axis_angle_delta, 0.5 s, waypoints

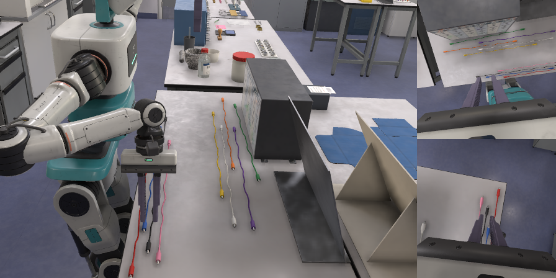R 237 -465 942, 1 -27 -96, -100 -3 0, 19. L 348 135 1268, 0 0 -100, 0 -100 0, 30. Base. Camera 323 -1235 1593, 6 87 -48, 100 -3 5

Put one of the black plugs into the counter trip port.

right position: -0.2 -2.1 -6.8; rotation: -0.01 -0.09 -1.00 1.0
left rotation: 0.81 0.58 -0.10 0.1
base: 0.0 0.0 0.0
